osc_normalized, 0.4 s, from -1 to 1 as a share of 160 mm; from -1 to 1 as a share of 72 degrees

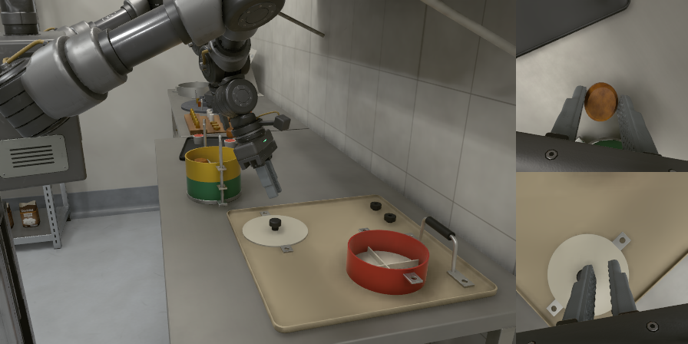R 496 -265 124, 30 -26 -92, -66 -75 -1, 16. L 563 187 148, 29 19 -94, 54 -84 0, 35. Base. Camera 133 -1055 484, 36 87 -35, 92 -38 0

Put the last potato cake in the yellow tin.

[0.000, 0.000, 0.000, 0.000, 0.000, 0.000, 0.72, -0.317, -0.463, 0.086, -0.003, 0.000, 0.077, 0.37, 0.000, 0.000, 0.000]
